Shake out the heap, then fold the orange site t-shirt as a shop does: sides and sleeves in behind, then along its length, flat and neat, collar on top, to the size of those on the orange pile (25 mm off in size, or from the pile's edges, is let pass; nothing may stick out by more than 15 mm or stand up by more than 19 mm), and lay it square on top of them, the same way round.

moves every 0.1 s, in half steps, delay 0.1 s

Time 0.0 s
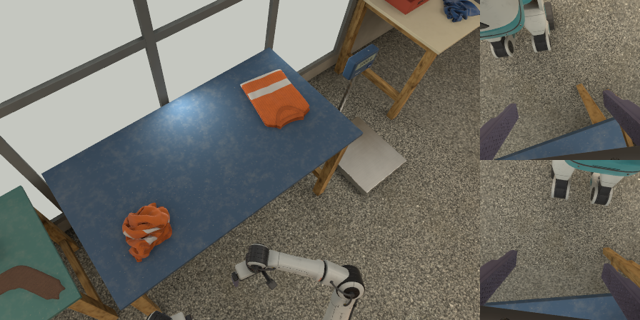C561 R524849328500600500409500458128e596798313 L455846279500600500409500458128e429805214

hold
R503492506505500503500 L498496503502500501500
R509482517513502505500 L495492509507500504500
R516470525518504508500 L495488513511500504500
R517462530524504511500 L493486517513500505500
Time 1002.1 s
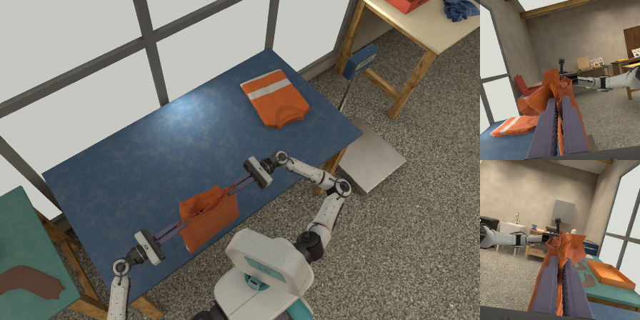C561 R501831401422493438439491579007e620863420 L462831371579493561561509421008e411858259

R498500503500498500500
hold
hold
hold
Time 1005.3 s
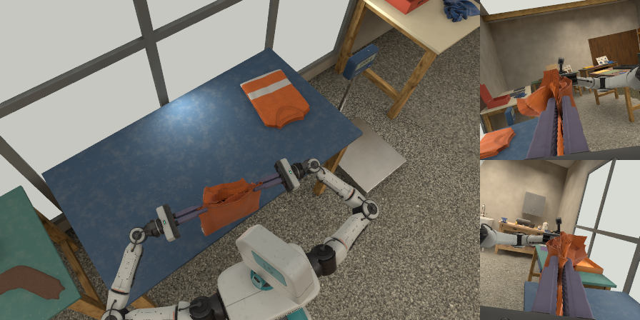C561 R529832409408493462463491592007e648863393 L484832391593493536536509407008e403858297

B500500431
B500500427
L502500501 B500500423
B500500421
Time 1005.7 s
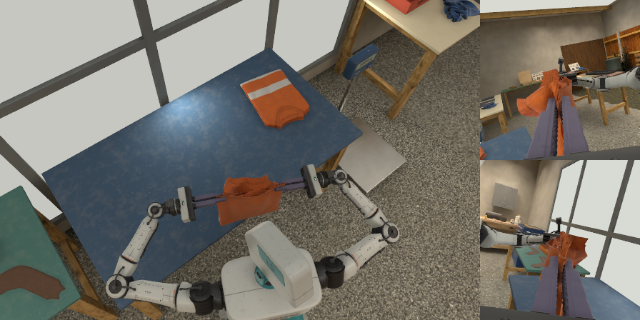C561 R551832409402493484484491598007e664863367 L504832402599493514515509401008e404858328

B500500420
R501500498 B500500418
B500500417
B500500417
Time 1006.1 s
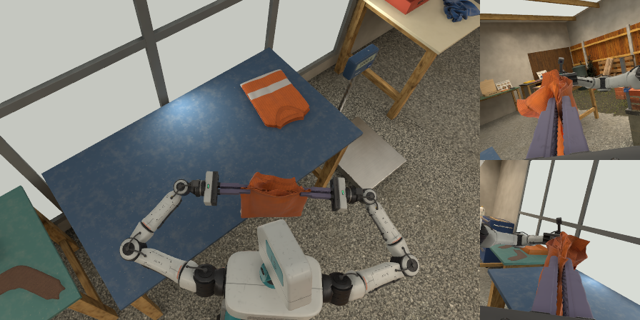C561 R577832403401493509510491599007e675863334 L528832408599493489490509401008e413858362

B500500417
R500498500500502500500 B500500418
B500500419
B500500421
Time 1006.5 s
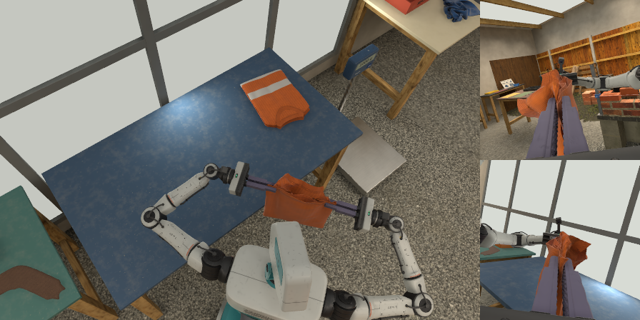C561 R599831391406493534535491593007e678863299 L554832408593493464465509407008e431858392

B500500424
B500500427
B500500430
B500500434
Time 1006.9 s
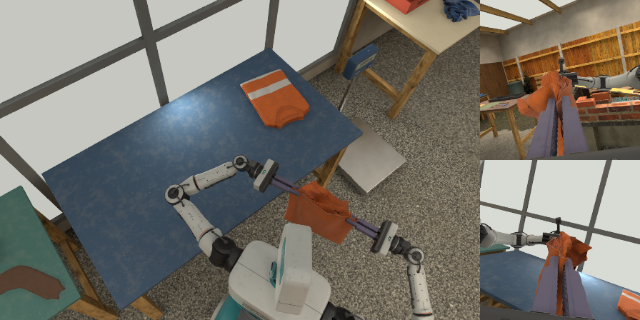C561 R616831375417493555555491583007e672863268 L576832402583493444445509417008e453858415

R499500502 B500500438
B500500443
B500500448
L497500501 B500500454
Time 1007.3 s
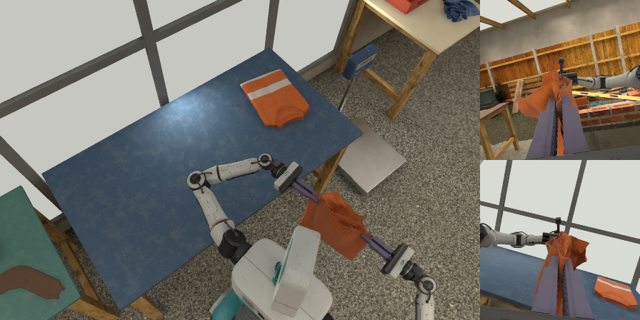C561 R627832361428493569569491572007e663863246 L592832394572493430431509428008e473858429

B500500460
B500500466
B500500473
R499500502 B500500479
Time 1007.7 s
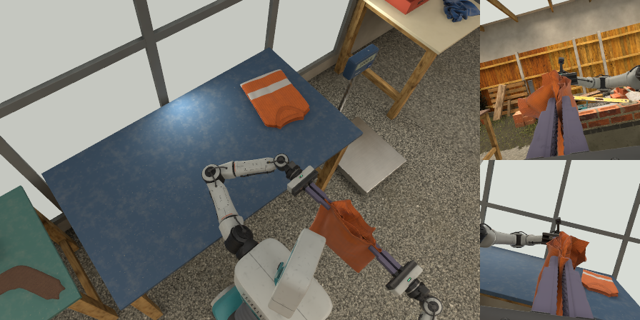C561 R632832351435493576576491564007e655863233 L601832388564493423424509436008e486858435

B500500486
R499500502500498500500 L499498502 B500500493
B502500498
L499500502 B508500500
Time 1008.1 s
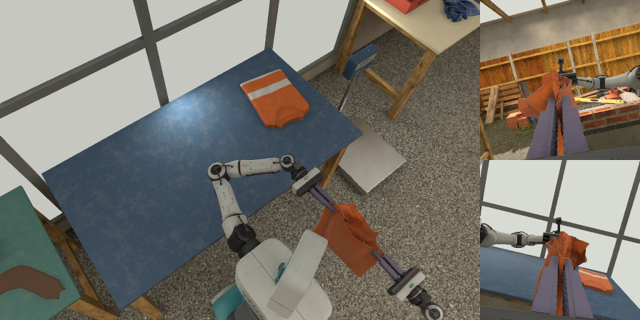C561 R633832349437493577577491563007e654863231 L603832387562493422422509438008e490858437

B516500500
B525500500
B533500500
B540500500
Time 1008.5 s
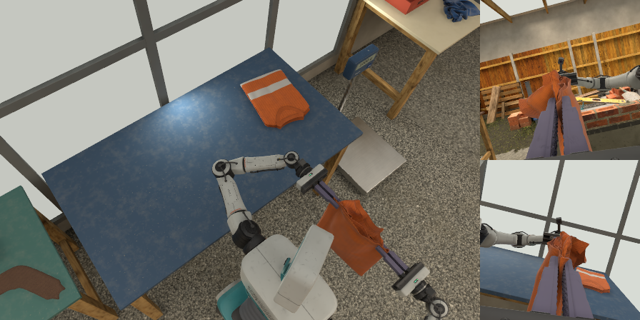C561 R641831355437493577577491563007e662863237 L611832393562493422422509438008e497858443

B547500499
B553500499
R502500501 B558500500
B563500500
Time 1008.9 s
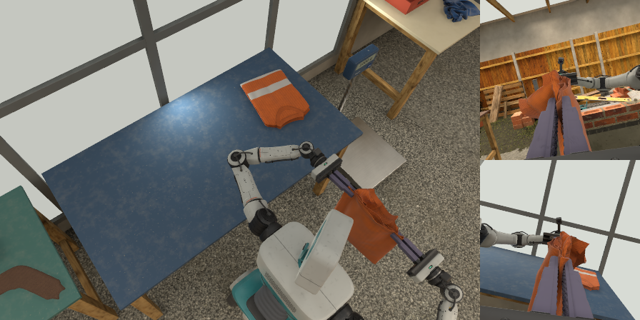C561 R660832369437493577577491563007e680863251 L629832407562493422422509438008e516858457

B566500499
B568500499
B569500500
B569500500
